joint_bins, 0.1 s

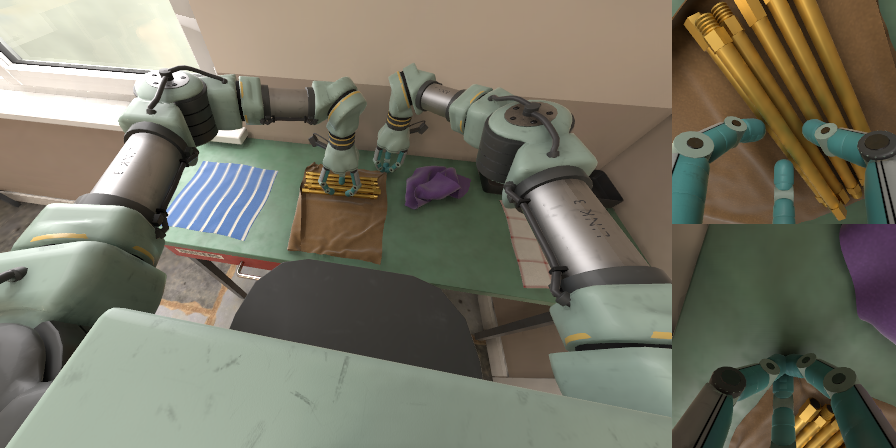R joints 91 2 -108 41 -104 92 9, 653 -49 759, 3 1 -100, -100 -2 -3, 0, tips 0 -5 148, 5 4 147, -9 4 148. L joints 92 20 -100 87 -118 97 39, 535 76 769, 0 0 -100, 100 3 0, 37, tips 0 26 146, 23 -13 146, -23 -13 147. Torso joints 220. Base. Head 10 56. Camera 97 13 1243, 55 10 -83, 17 -99 0

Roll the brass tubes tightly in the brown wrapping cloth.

128 128 128 128 128 128 128 88 128 128 128 128 128 128 128 128 128 128 128 128 128 128 128 127 65 128 128 128 128 128 128 128 128 128 128 128 128 128 128 128
